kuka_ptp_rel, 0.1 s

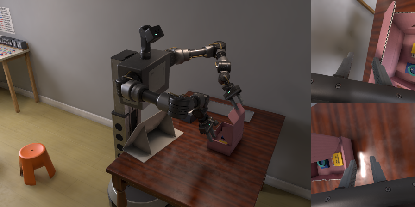R joints 94 17 -106 108 -64 -23 2, 547 -62 162, 38 18 -91, -3 -98 -21, 30. L joints 100 45 -105 116 -35 -29 -135, 630 171 290, 70 -39 -60, -64 4 -77, 42. Torso joints 744. Base. Camera 921 -1431 1184, -42 76 -50, 87 49 1

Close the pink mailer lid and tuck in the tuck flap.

R: PTP_REL {A1 -0.03, A2 0.06, A3 -0.01, A4 -0.02, A5 0.06, A6 0.00, A7 -0.09}
L: PTP_REL {A1 0.54, A2 -1.16, A3 -0.12, A4 -2.11, A5 -2.87, A6 4.54, A7 2.64}
L: GRIP(42.2)
